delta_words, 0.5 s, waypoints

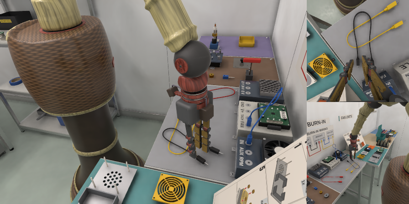R 78 493 440, 5 100 -5, 74 0 67, 29. Base. Camera 541, -6 58 81, 99 10 0

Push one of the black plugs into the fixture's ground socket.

R right 1 down 25 near 1 tipaway 0 B500500500
